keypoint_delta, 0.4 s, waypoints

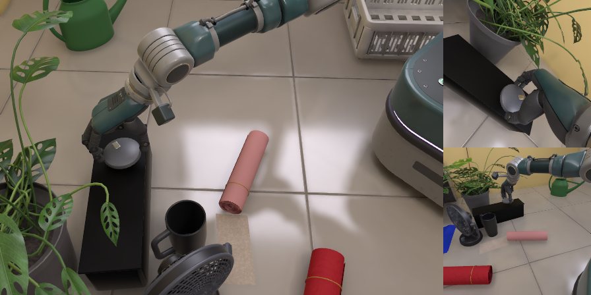R -191 605 475, -2 100 -1, -98 -2 -21, 66, tips 15 6 124, 24 87 126, 6 88 125, -10 40 58, -21 40 52. Camera 743, 0 78 62, 100 0 0

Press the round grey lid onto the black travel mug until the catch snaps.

R545454452486500497515501503t501515500i499493500m500494499r500501499l500500500
